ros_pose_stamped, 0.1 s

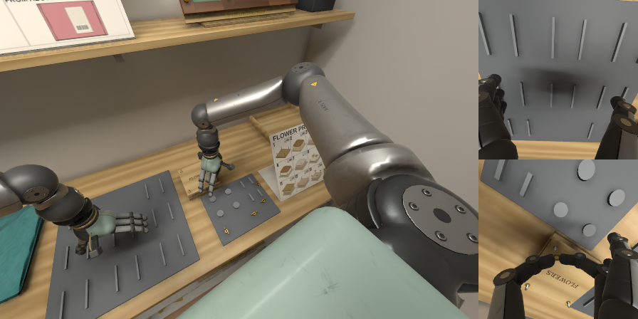R 541 -202 78, 0 0 -100, -56 83 0, 5, tips 0 -14 129, 23 83 143, 0 9 131, -23 83 143. L 491 185 106, 0 1 -100, 12 99 1, 126, tips 0 92 134, 23 -90 136, 0 -90 136, -23 -90 137. Base. Head -34 49. Camera 121 -43 695, 54 -37 -75, -56 -83 0
right_pose: {position: {x: 0.5413, y: -0.2024, z: 0.0783}, orientation: {x: 0.292, y: -0.957, z: -0.001, w: 0.002}}
right_gripper: {position: 0.0050}
right_thumb: {thumb_x: 0.0000, thumb_y: -0.0140, thumb_z: 0.1288}
right_index: {index_x: 0.0230, index_y: 0.0827, index_z: 0.1430}
right_middle: {middle_x: 0.0000, middle_y: 0.0087, middle_z: 0.1309}
right_ring: {ring_x: -0.0230, ring_y: 0.0830, ring_z: 0.1426}
left_pose: {position: {x: 0.4908, y: 0.1847, z: 0.1059}, orientation: {x: -0.058, y: -0.998, z: -0.004, w: 0.001}}
left_gripper: {position: 0.1261}
left_thumb: {thumb_x: 0.0000, thumb_y: 0.0916, thumb_z: 0.1341}
left_index: {index_x: 0.0230, index_y: -0.0899, index_z: 0.1365}
left_middle: {middle_x: 0.0000, middle_y: -0.0897, middle_z: 0.1364}
left_ring: {ring_x: -0.0230, ring_y: -0.0903, ring_z: 0.1365}
base: {forward: 0.0000, left: 0.0000, turn_left: 0.000}
head: {pan: -0.593, tilt: 0.850}

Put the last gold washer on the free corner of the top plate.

right_pose: {position: {x: 0.5411, y: -0.2027, z: 0.0723}, orientation: {x: 0.290, y: -0.957, z: -0.001, w: 0.001}}
right_gripper: {position: 0.0000}
right_thumb: {thumb_x: 0.0000, thumb_y: -0.0101, thumb_z: 0.1267}
right_index: {index_x: 0.0230, index_y: 0.0823, index_z: 0.1432}
right_middle: {middle_x: 0.0000, middle_y: 0.0028, middle_z: 0.1278}
right_ring: {ring_x: -0.0230, ring_y: 0.0826, ring_z: 0.1427}
left_pose: {position: {x: 0.4907, y: 0.1844, z: 0.1059}, orientation: {x: -0.058, y: -0.998, z: -0.003, w: 0.001}}
left_thumb: {thumb_x: 0.0000, thumb_y: 0.0917, thumb_z: 0.1340}
left_index: {index_x: 0.0230, index_y: -0.0894, index_z: 0.1369}
left_middle: {middle_x: 0.0000, middle_y: -0.0901, middle_z: 0.1366}
left_ring: {ring_x: -0.0230, ring_y: -0.0898, ring_z: 0.1361}
head: {pan: -0.591, tilt: 0.850}
